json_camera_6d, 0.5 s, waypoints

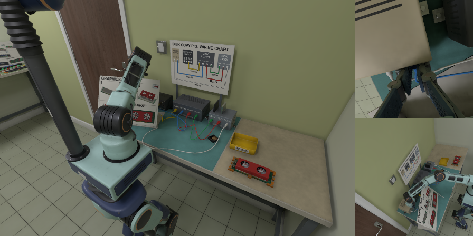R -282 -148 1343, 3 82 57, 85 28 -44, 10. Base. Camera 1527, -2 -83 -56
{"arm": {"position": [-0.282, -0.148, 1.343], "rotation": [0.523, -0.493, 0.695, 0.852, 0.277, -0.444], "gripper": 0.010}, "base": [0.000, 0.000, 0.000]}

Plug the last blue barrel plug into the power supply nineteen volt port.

{"arm": {"position": [-0.283, -0.156, 1.338], "rotation": [0.522, -0.490, 0.698, 0.852, 0.275, -0.445], "gripper": 0.023}, "base": [0.000, 0.000, 0.000]}
